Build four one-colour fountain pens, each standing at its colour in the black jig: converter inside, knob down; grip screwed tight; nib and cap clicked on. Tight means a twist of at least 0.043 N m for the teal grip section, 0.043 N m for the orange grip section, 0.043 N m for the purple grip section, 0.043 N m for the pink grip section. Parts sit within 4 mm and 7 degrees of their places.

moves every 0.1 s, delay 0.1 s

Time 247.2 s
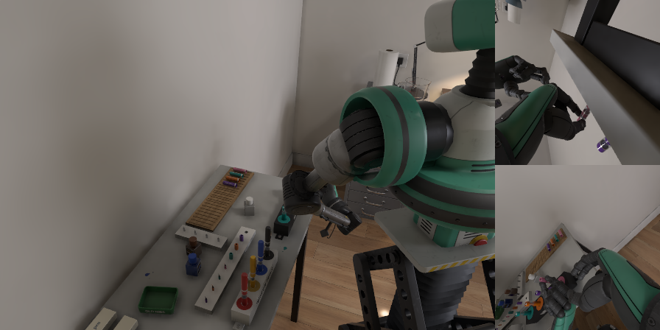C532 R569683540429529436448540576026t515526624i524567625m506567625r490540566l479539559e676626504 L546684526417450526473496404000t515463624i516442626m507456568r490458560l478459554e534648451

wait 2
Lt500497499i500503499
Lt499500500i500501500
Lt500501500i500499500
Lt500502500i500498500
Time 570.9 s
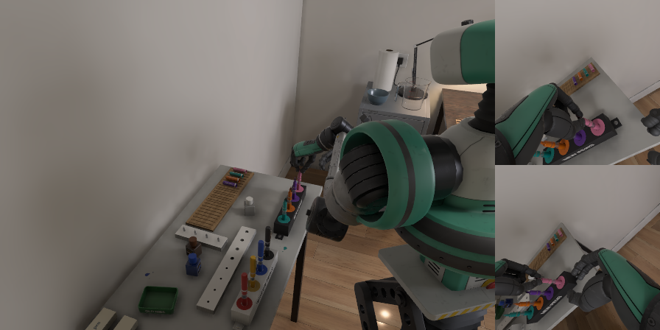C532 R569684540429529436448541575026t515526624i524568625m506567625r490540566l478539560e658630486 L544677526490599504593511464000t515461624i516445625m506456570r490459562l479460556e549656436

Lt500498500i500502500
Lt500499500i500501500
Lt500501500i500499500
Lt500502500i500498500
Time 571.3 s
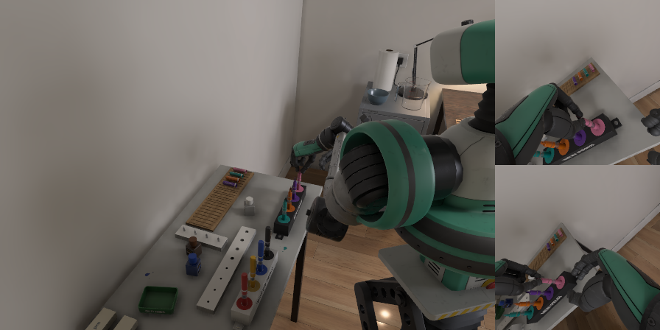C532 R569684540429529436448541575026t515526624i524568625m506567625r490540566l478539560e658630486 L544677526490599504593511464000t515462624i516445626m506456570r490459562l479460556e549656436

Lt500502500i500497500
Lt500503500
Lt500503500i499496500m500500502r500500502l500500501
Lt500503500l500500502
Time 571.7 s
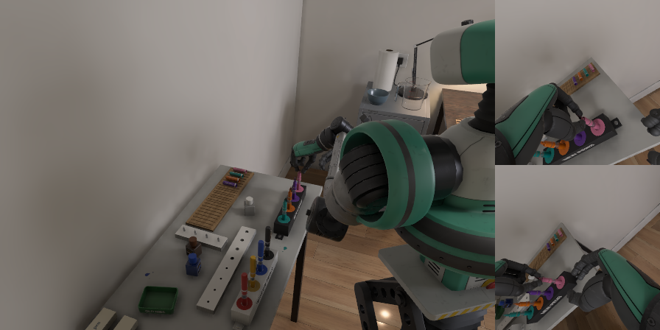C532 R569684540429529436448541575026t515526624i524568625m506567625r490540566l478539560e658630486 L544677526490599504593511464000t515465624i516442626m506456570r490459562l479460556e549656436

Li499497500m500500502l500501503
Lm500500502r500500502
Lm500500502
L500499500i500499500m500500502l500500501
L500496500r500501501
L499491500500502500500
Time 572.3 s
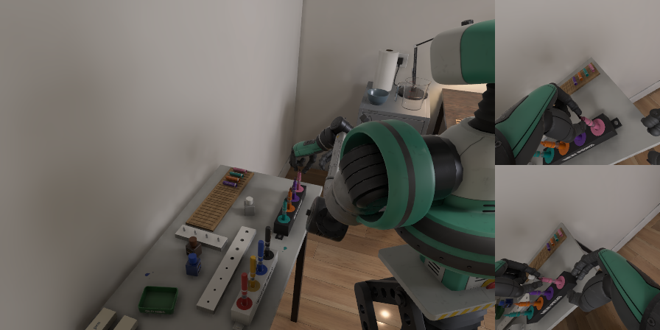C532 R569684540429529436448541575026t515526624i524568625m506567625r490540566l478539560e658630486 L544677526490599504593511464004t515467624i515439625m506456574r490459565l479461559e549656436

L498488500500506499500
L495489501499513497500
L492493502497519495500
L490496502497522495500e473499492
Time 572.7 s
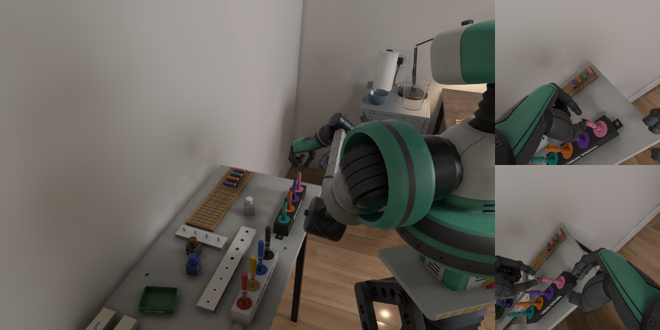C532 R569684540429529436448541575026t515526624i524568625m506567625r490540566l478539560e658630486 L543674527492600504589509456004t515467624i516439625m506456574r490460566l479461560e547656436

L491499502498522495500e467496492
L493500502498517496500e472495494
L496500501499510497500e483497497
hold
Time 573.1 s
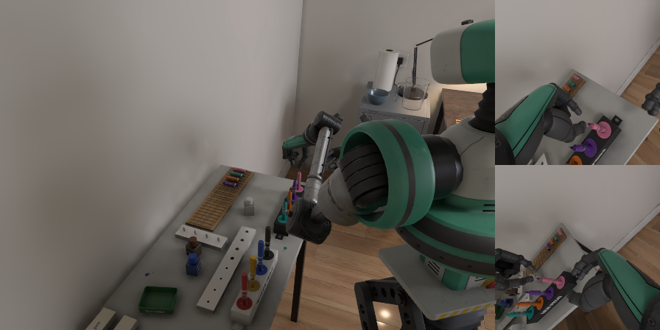C532 R569684540429529436448541575026t515526624i524568625m506567625r490540566l478539560e658630486 L540673528499600501573501432004t515467624i516439625m506456574r490460566l479461560e536655433

L500499500500501500500
R500499500
hold
Lt499513500i505513496
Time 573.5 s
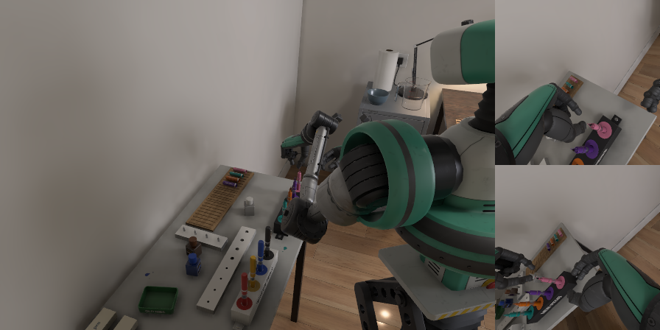C532 R569684540429529436448541575026t515526624i524568625m506567625r490540566l478539560e658630486 L539673528500600500571500429004t515467624i516439625m506456574r490460566l479461560e534655433

Lt497526500i504518493
Li503516493
Li500510494
L500500499i500506495
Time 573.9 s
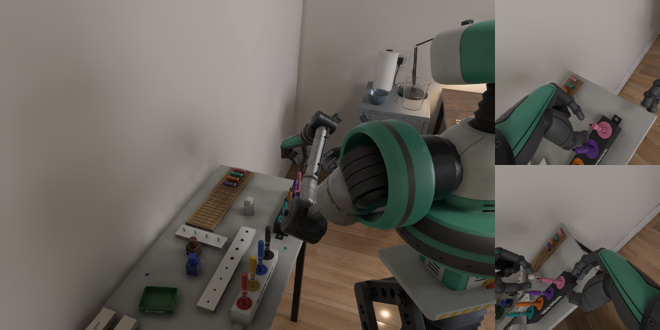C532 R569684540429529436448541575026t515526624i524568625m506567625r490540566l478539560e658630486 L539673528500600500571500429017t512488624i520455619m506456574r490460566l479461560e534655433

Li500504495
Li500503495
Li500503495
Li500503495
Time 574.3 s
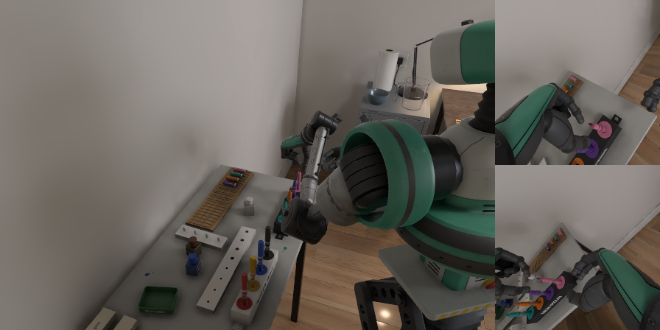C532 R569684540429529436448541575026t515526624i524568625m506567625r490540566l478539560e658630486 L539673528500600500571500429019t511493624i520462613m506456574r490460566l479461560e534655433

hold
Li500501498
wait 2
L500502500
L500506501
L501508501501500501500
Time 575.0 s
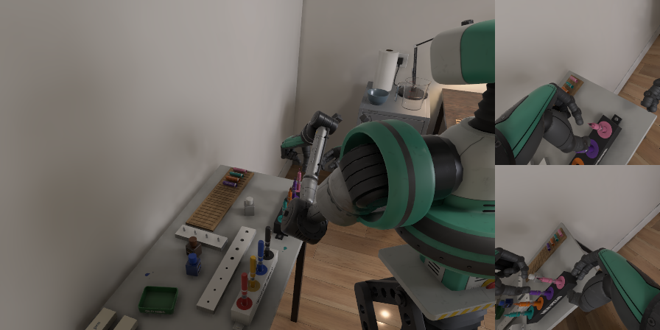C532 R569684540429529436448541575026t515526624i524568625m506567625r490540566l478539560e658630486 L539673528500600500571500429018t512493624i520465607m506456574r490460566l479461560e534655433

L501508500
L500507500501500501500
L500506500501500501500
L500506500502500503500
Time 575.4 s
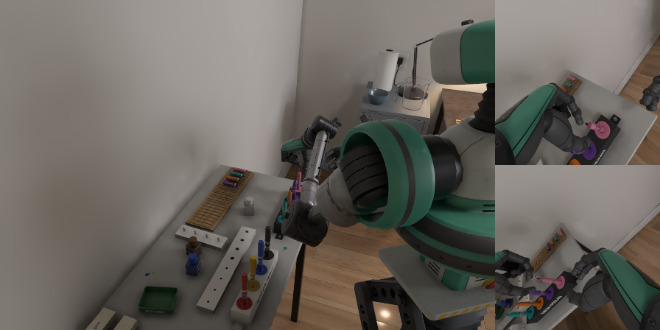C532 R569684540429529436448541575026t515526624i524568625m506567625r490540566l478539560e658630486 L539677528499600502571502429018t512493624i520465607m506456574r490460566l479461560e534656431

L501506499504500504500
L500507499504500504500
L500508500503500504500i500498502
L500508500503500503500i500495506
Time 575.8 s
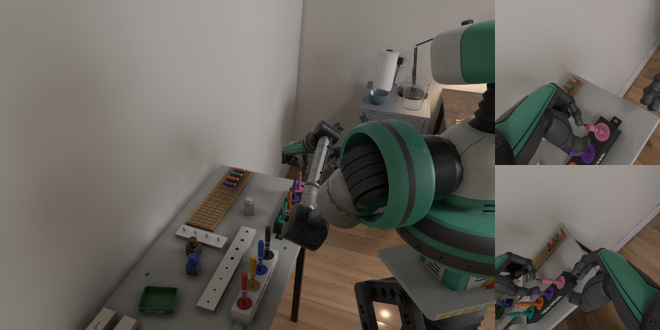C532 R569684540429529436448541575026t515526624i524568625m506567625r490540566l478539560e658630486 L539678528494600506571508430016t512493624i520467604m506456574r490460566l479461560e534657429

L500509500502500502500i501491510
Li502488512
Li503485513
L500508499499500501500i503483513
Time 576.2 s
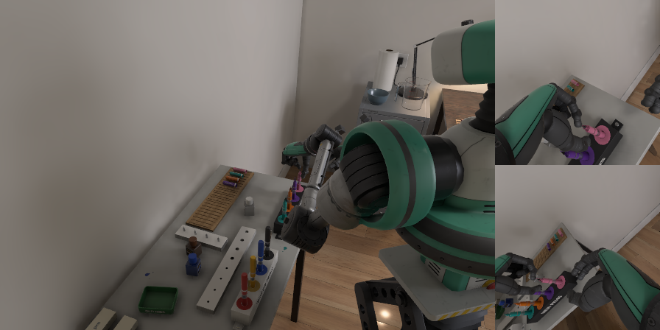C532 R569683540429529436448541575026t515526624i524568625m506567625r490540566l478539560e658630486 L539679529492599510570513430016t512493624i518468603m506456574r490460566l479461560e534658428

Li502482513
Li500483512
Li499487510
Li499492508
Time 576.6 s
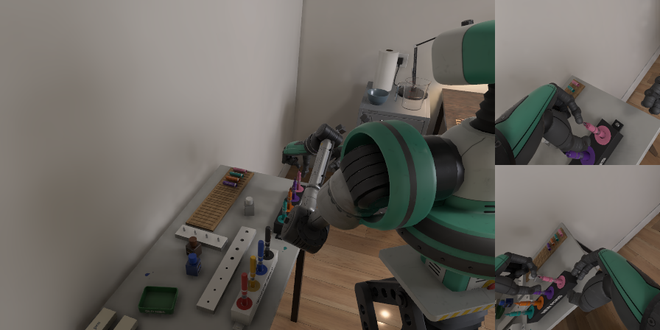C532 R569683539429529436448541575026t515526624i524568625m506567625r490540566l478539560e658630486 L539678529491599510570514430019t512493624i520461608m506456574r490460566l479461560e534658428

Li500497505
L499511499498500500500i499502503
L500507499496500497500i498504501
L500501499494500495500i498502502
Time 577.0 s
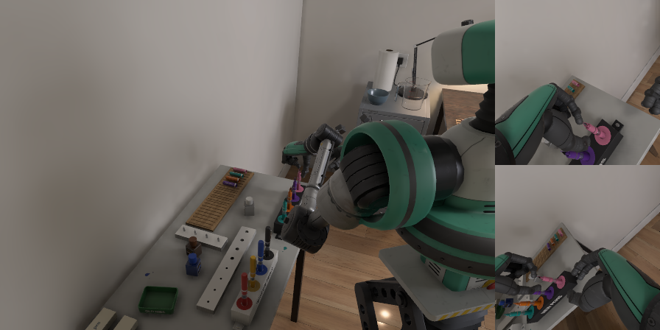C532 R569683540429529436448541575026t515526624i524568625m506567625r490540566l478539560e658630486 L539678529491599510570513430017t512493624i520465605m506456574r490460566l479461560e534658428

L501493499494500495500i500498506
L500487499495500496500i502493507
L500485500i502493504e495492508
L500489500499500499500i501498499e492493505
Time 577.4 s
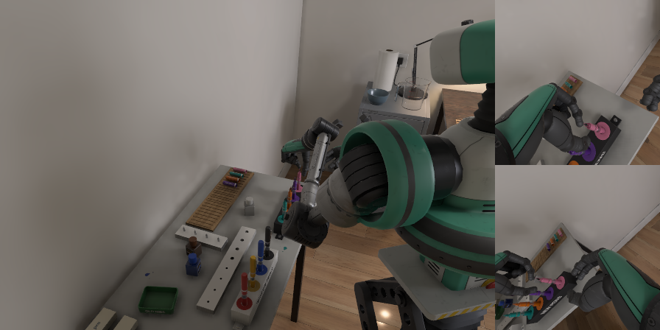C532 R569684540429529436448541575026t515526624i524568625m506567625r490540566l478539560e658630486 L539676528498600502571503429017t512493624i518466610m506456574r490460566l479461560e534656431

Li500502496
L500499499
hold
hold
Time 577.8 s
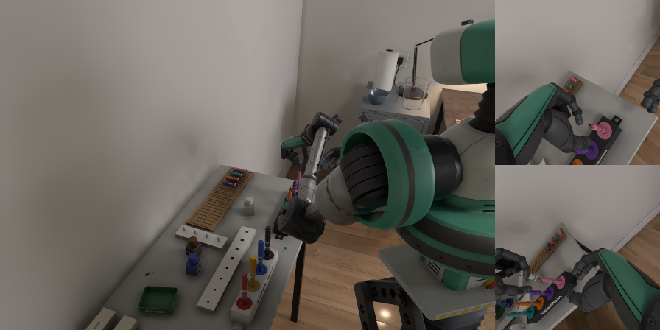C532 R569684540429529436448541575026t515526624i524568625m506567625r490540566l478539560e658630486 L539673528499600501571502429018t511493624i519464608m506456574r490460566l479461560e533654433

L498498501500503500500t503488500i498478515
L494497502500508500500t504483500i496471518
L486494504500515500500t503486500
L479492505500520500500t501491500
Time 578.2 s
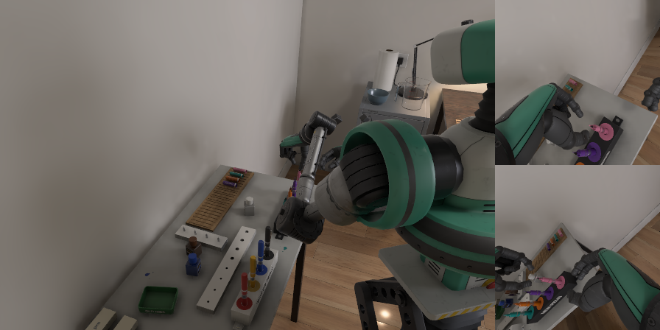C532 R569684540429529436448541575026t515526624i524568625m506567625r490540566l478539560e658630486 L538672529499600501565502424017t515481624i517441624m506456574r490460566l479461560e531654432

L472490507500524500500t500493500
L467490509500525499500t501490498i501511497m500500499r500500499l500500499
L463490510500526499500t500499500i499499500m500501500r500500501l501500500
L462491510500526500500t500499500m500501500r500500501
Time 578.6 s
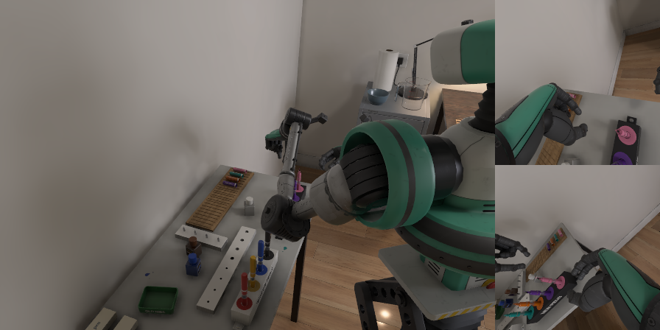C532 R569684540429529436448541575026t515526624i524568625m506567625r490540566l478539560e658630486 L526669532499600501536501407007t515470623i516441624m506456574r490460565l478461559e522651430

L461492511500526500500i499493501m500500501l500500501
L460493511500526500500
L462494510501526499500i500499500
L465496509501525499500
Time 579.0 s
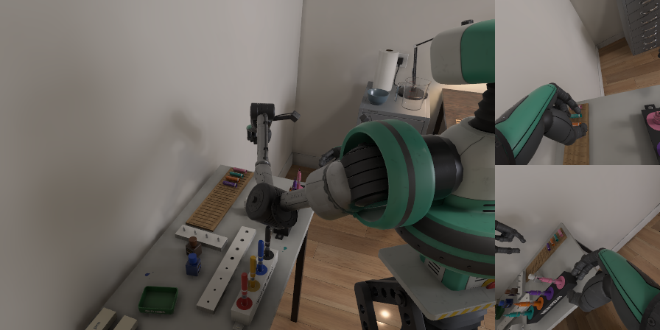C532 R569684540429529436448541575026t515526624i524568625m506567625r490540566l478539560e658630486 L510666537499600500500500400011t515471624i515436625m506456575r490460566l479461560e513643432

L470499508501524500500
L476501507500523501500
L484502504500517501500
L491502502500511500500
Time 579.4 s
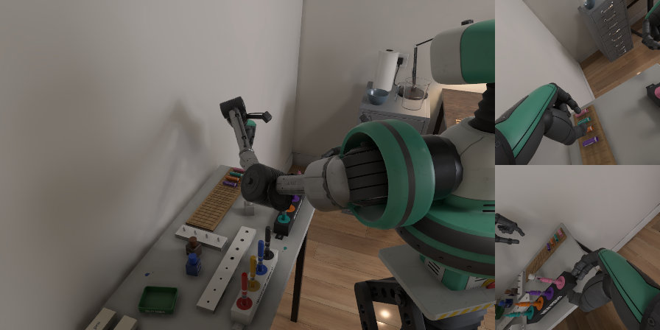C532 R569684540429529436449541575026t515526624i524568625m506567625r490540566l478539560e658630486 L499666541500600500467500406010t515471624i515435625m506456575r490460566l478461560e510633439

L496501501500505500500
L499500500
hold
hold
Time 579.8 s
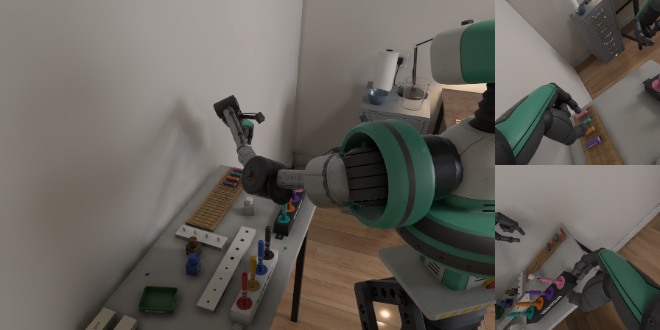C532 R569684540429529436448541575026t515526624i524568625m506567625r490540566l478539560e658630486 L497666541500600500461500408010t515471624i515435625m506456575r490460566l478461560e510630442

hold
R500500499
L500499499 B501499500
R501500498 L500499498 B502499501
R501499497 L501500497500501500500 B503498501
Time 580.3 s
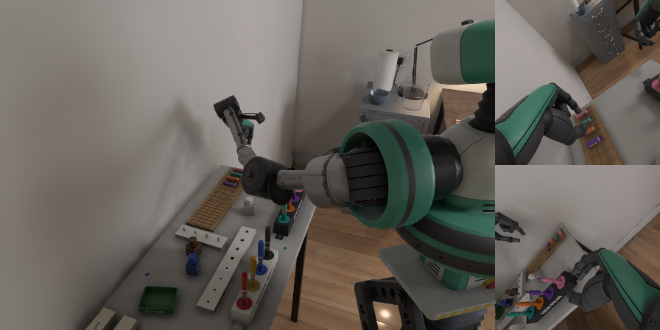C532 R569684540429529436448541575026t515526624i524568625m506567625r490540566l478539560e658630486 L497666541500600500461500408010t515471624i515435625m506456575r490460566l478461560e510630442

R501500496 L501500497 B504498502
R501500495500501500500 L501500496 B505497502
R501500495 L501500496 B505497502
R501500494 L501500495 B506497502
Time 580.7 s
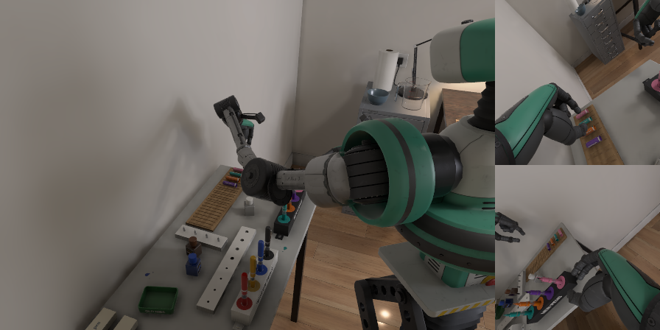C532 R569684540429529436449541576026t515526624i524568625m506567625r490540566l478539560e662630488 L497666541500600500460500408010t515471624i515435625m506456575r490460566l478461560e510631442

R501499493 L501499495 B506497503
R501499492 L500499494500501500500 B507496503
R500500492500501500500 L500500493 B508495503
R501500491 L501499493500501500500 B509495503
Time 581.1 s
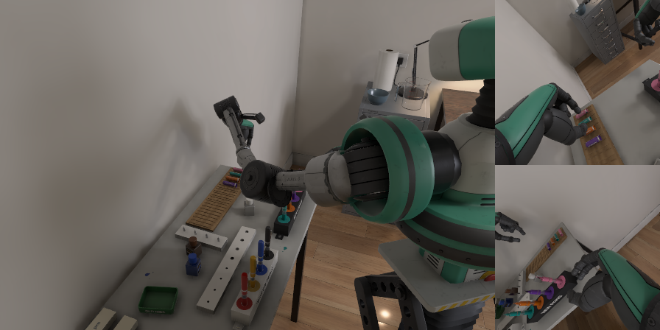C532 R569683539429529436448541575026t515526624i524568625m506567625r490540566l478539560e666631491 L497666541500600500461500408010t515471624i515435625m506456575r490460566l478461560e510633442

R502500491 L502500493500501500500 B510495504
R502500490500501500500 L502500492 B510494504
R501499489 L501500490500501500500 B511494505
R502500488 L501500490 B511494505
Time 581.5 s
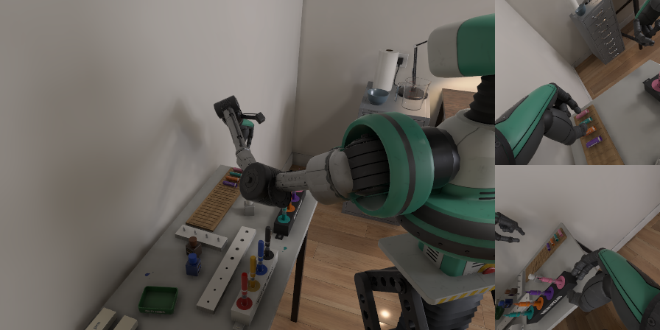C532 R569684540429529436449541576026t515526624i524568625m506567625r490540566l478539560e671631495 L497666541500600500461500408010t515471624i515435625m506456575r490460566l478461560e509635442

R501499487500501501500 L501499490500501500500 B512493505
R501500487 L501500490 B513493505
R502500487500501500500 L502500490500501500500 B513493505
R502500487 L502500490 B513493505
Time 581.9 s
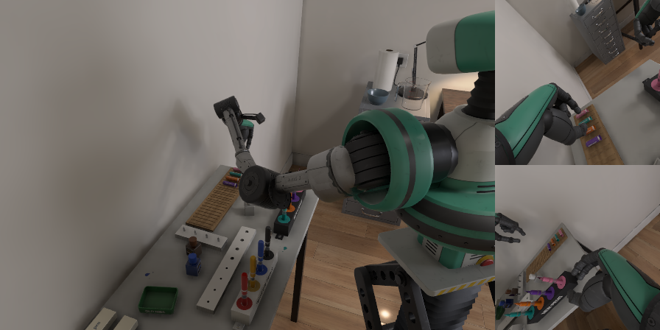C532 R569684539429529436448540576026t515526624i524568625m506567625r490540566l478539560e677632500 L497666541500600500461500408010t515471624i515435625m506456575r490460566l478461560e509637442

R501500486500501500500 L501500488500502500500 B514492505
R502499485e511496500 L502499487 B515492506
R502500485500501500500 L502500488 B515491506
R501499486500501500500 L502500489499501500500 B515491506
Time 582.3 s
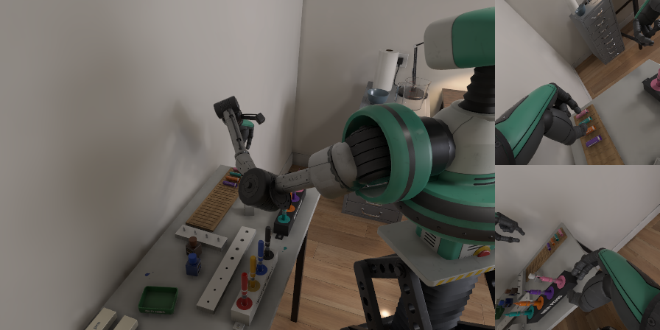C532 R569683539429529436448540576026t515526624i524568625m506567625r490540566l478539560e682631507 L497666541500600501461500408010t515471624i515435625m506456575r490460566l478461560e509639442

R502500484500501500500 L502500488 B515491506
R502500484500501500500 L502499488500502499500 B515492506
R502500484500501500500 L501500487 B515492507
R501499484500501500500 L501499487500501500500 B516491507
